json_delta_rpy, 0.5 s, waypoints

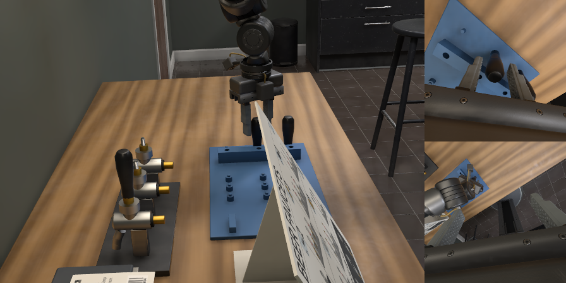R 456 20 511, 0 0 -100, 0 -100 0, 110. L 425 157 64, 0 0 -100, -66 -75 0, 42. Camera 67 1291 552, 35 -85 -40, -93 -36 -5

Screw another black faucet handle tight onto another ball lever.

{"right": {"position": {"x": 0.0, "y": 0.1, "z": -0.1}}, "left": {"position": {"x": 0.3, "y": 0.3, "z": -11.8}, "rotation": {"roll": 0.0, "pitch": -0.1, "yaw": 0.0}, "grip": 0.39}}
